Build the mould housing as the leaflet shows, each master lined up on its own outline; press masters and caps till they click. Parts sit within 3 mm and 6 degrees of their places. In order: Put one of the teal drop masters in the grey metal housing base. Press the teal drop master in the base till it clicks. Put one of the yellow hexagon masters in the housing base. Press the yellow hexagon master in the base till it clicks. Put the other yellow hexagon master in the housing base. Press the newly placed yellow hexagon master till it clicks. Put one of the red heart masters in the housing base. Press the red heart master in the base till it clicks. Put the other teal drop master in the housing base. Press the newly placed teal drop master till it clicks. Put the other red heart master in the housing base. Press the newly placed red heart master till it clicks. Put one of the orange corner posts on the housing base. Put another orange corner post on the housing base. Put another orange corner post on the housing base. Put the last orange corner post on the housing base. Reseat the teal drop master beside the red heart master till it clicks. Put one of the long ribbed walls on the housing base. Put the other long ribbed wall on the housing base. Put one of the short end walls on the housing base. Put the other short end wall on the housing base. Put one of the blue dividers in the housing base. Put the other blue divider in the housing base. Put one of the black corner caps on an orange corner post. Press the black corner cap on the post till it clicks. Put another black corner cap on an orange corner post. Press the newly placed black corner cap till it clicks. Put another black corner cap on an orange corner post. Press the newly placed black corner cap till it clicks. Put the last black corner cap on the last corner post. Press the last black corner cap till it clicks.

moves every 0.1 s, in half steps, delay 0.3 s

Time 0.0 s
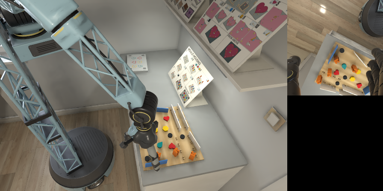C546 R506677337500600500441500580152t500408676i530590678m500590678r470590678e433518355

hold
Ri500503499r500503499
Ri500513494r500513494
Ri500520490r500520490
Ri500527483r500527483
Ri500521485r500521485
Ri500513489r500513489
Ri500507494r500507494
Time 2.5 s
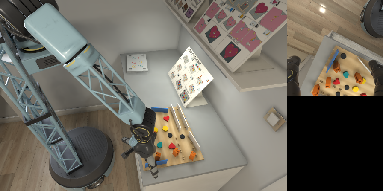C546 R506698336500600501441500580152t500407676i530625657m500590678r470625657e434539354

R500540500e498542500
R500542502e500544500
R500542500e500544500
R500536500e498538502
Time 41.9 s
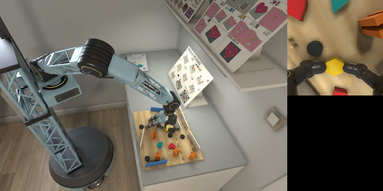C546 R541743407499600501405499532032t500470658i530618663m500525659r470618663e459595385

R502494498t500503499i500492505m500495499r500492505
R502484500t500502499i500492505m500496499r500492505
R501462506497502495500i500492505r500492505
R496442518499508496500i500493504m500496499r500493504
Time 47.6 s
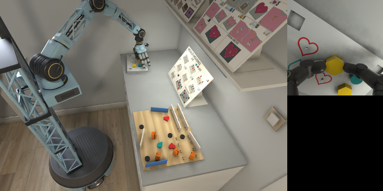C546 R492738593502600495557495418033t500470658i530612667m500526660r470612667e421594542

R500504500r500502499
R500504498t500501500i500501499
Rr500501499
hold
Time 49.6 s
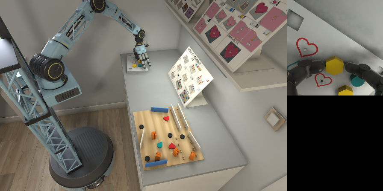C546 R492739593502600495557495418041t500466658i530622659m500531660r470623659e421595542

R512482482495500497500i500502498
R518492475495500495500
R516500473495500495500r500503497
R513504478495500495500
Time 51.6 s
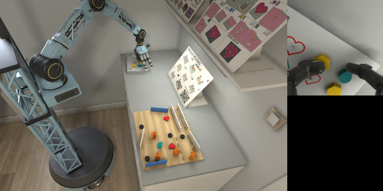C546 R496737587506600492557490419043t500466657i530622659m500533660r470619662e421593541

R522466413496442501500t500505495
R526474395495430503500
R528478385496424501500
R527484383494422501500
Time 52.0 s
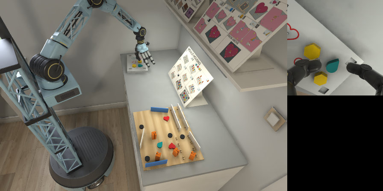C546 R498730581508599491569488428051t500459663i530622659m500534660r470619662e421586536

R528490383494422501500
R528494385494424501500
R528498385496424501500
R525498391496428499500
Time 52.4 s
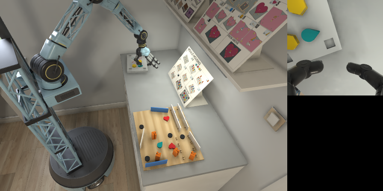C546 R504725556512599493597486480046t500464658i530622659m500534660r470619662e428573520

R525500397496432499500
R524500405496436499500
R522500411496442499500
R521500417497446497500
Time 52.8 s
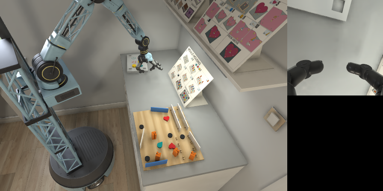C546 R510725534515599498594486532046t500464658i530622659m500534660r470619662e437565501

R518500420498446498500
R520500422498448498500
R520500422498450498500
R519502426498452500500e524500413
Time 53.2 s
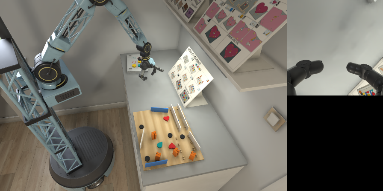C546 R514725519517599502575486564046t500464658i530622659m500534660r470619662e444562483

R517500424498450500500e519500416
R520500422500450498500e514502419
R520500420500448498500e513504417
R517502426500452498500
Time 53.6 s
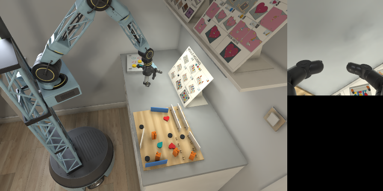C546 R518725502517598507543486589046t500464658i530622659m500534660r470619662e450561465

R518500430500454498500
R517500432500456498500
R517500434500456498500
R515502434500456498500
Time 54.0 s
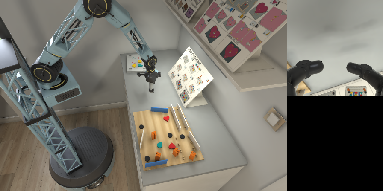C546 R522725487515598513509486599046t500464658i530622659m500534660r470619662e452562448

R516502432500454498500
R518500430502454498500
R519500424502450498500
R520502420502448498500
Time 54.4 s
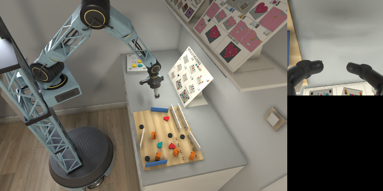C546 R525725473512598517477486596046t500464658i530622659m500534660r470619662e455566428

R521502415503444497500
R526502405505436497500
R528502396504430499500
R527502398504432499500
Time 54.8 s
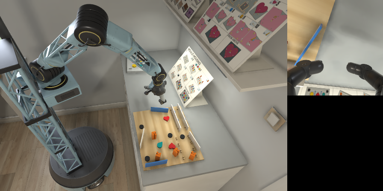C546 R529725458506598521444486582046t500464658i530622659m500534660r470619662e454573406

R524502413502438498500
R517500436502454498500
R511500459502470500500
R504502480500486500500
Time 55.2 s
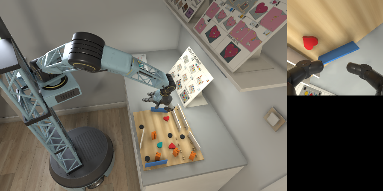C546 R535725438497597525413485547046t500464658i530622659m500534660r470619662e453587383

hold
hold
hold
R500500500
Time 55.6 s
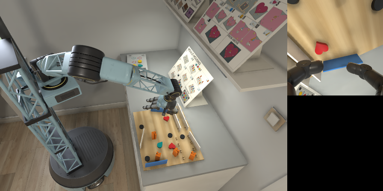C546 R537725430492597525405485529046t500464658i530622659m500534660r470619662e452595376

hold
hold
R500500502
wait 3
R498510500
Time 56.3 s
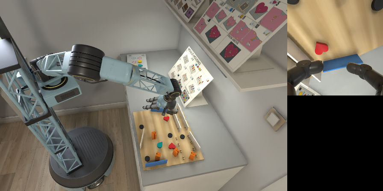C546 R537725430492597525406485529046t500464658i530622659m500534660r470619662e452594376

R500524500
R500544500
R500556498
R500554498
R500542500
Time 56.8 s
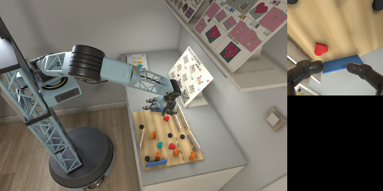C546 R536727431492597525406485529046t500464658i530622659m500534660r470619662e453596376

R500528502
R500518500
hold
R498506500
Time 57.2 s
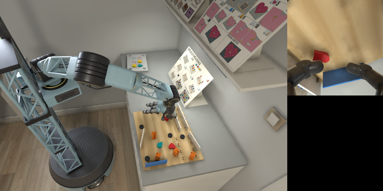C546 R537737430492597525406485529046t500464658i530622659m500534660r470619662e456602375

Rt500499501
R498504500500500502500
hold
Rt500499502
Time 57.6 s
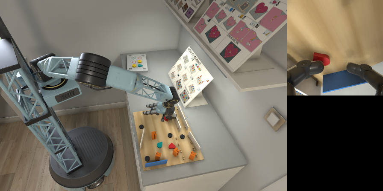C546 R537739430493597525405486529045t500465657i530622659m500534660r470619662e457603376

R493504494
R487504485
R479506475
R474506470t500498502
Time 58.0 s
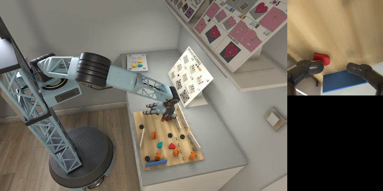C546 R537739430493597524405486529046t500465657i530622659m500534660r470619662e457602376

R470506469
R471506467
R473506467
R474506470t500498502
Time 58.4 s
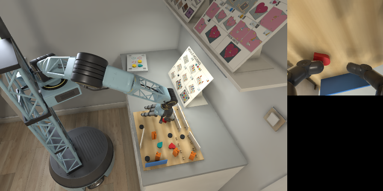C546 R533739426493597524405486529046t500465657i530622659m500534660r470619662e455601374

R481506477
hold
R495498497
R497482497
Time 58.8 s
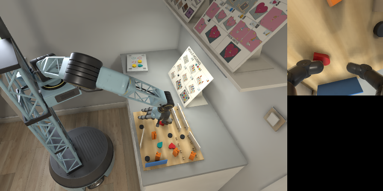C546 R529739420493597524405486529046t500464658i530622659m500534660r470619662e450599370

R503460497496508501500e490470510
R512442494486518497500t500501500e490440535
R520442494477526495500t500501499e500424564
R527456490470532495500
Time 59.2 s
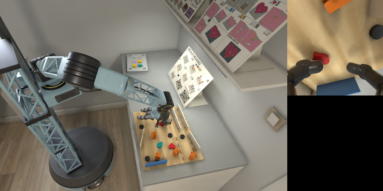C546 R528737419493597524406485529047t500463659i530622659m500534660r470619662e449598369

R527474492470530497500
R522486495476522497500
R511494496486514499500
hold
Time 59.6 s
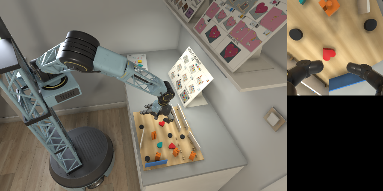C546 R532727417499600509413495549047t500464659i530622659m500534660r470619662e448585379

hold
R500502500498500500500
R500500500
hold
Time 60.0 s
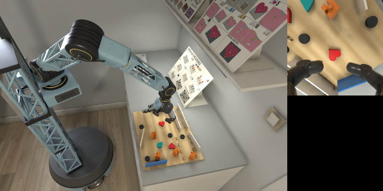C546 R534726416500600501417500556046t500464658i530622659m500534660r470619662e451580389

R500502500
R500512502
R500526502500498500500
R502548502
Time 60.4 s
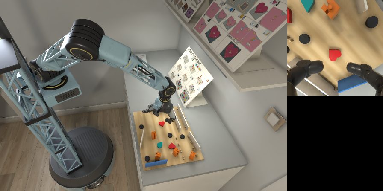C546 R534726416500600500417500556046t500464658i530622659m500534660r470619662e451580390

R502564500
R500566500
R498556500
R500536500
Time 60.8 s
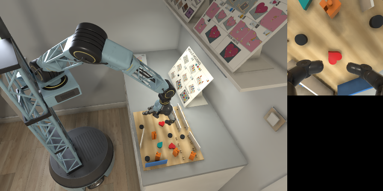C546 R534731416500600500417500556046t500464658i530622659m500534660r470619662e454583390

R500522500
R500508500
R498504500r500506495
Rr500506494
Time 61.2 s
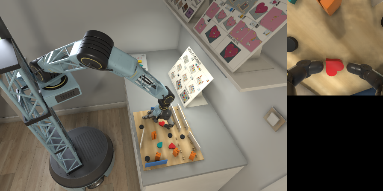C546 R535743416500600500417500556046t500464658i530622659m500534660r470619662e459590390

Rr500506494
Ri500502498r500503497
Rt500501500i500501499m500496499r500501499
Rt500503499i500496503m500493498r500497503
Ri500493506r500493506
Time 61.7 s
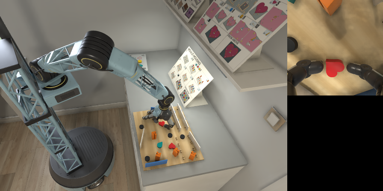C546 R535744416500600500417500556046t500464658i530622659m500534659r470622660e459590390

Rt500504499i500491507m500495499r500491507
Rt500505499i500491507m500495500r500490507
Rt500505499i500491507r500491507
Rt500505499m500496499
Ri500492506m500496499r500492506
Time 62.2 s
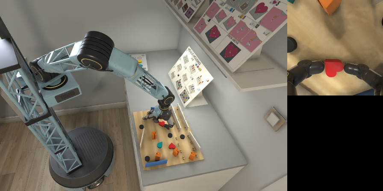C546 R534743416500600500417499556038t500466657i530619662m500528658r470619662e459590390

R500496500t500503500
R500486498i500494504m500497500r500494504
R500464498t500502500i500497502r500497502
R500444500i500501499r500501499
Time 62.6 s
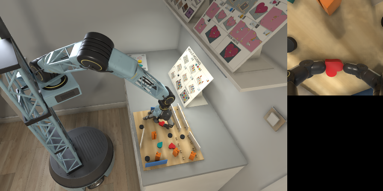C546 R534743416499600501417498556033t500469657i530616665m500526658r470616665e459591389

R500426502i500505496m500497499r500505496
R499426504t500501500i500507495r500507495
R496440520500506500500i500508494r500508494e478464507
R487458538500512502500r500508494
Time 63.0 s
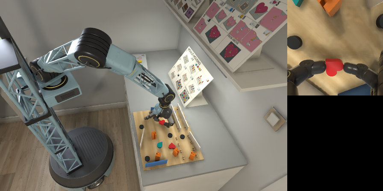C546 R535737416500600500417500556034t500469658i530607671m500527660r470607671e456586390

R478474571502520502500i500506495
R472480598502526500500
R465490619500532500500
R461494625500534500500
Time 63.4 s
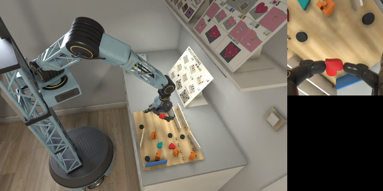C546 R533725420500600500419500559034t500469658i530610669m500527659r470610669e451578392

R461500628502534502500
R461500628502534502500
R461498628502536500500
R461498628502536500500
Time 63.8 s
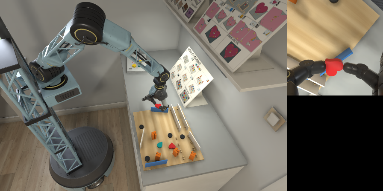C546 R526722442500600500433500575034t500469658i530610669m500527659r470611668e452570407

R461498627502534500500e503486585
R461500628502534500500e503490585
R461500628502534500500
R461498628502534500500
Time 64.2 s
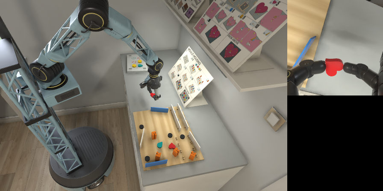C546 R518722467500600501454499589034t500469658i530610669m500527659r470611668e454565426

R461500628502536500500
R461500628502536500500
R459500628502534500500
R459498628502534500500
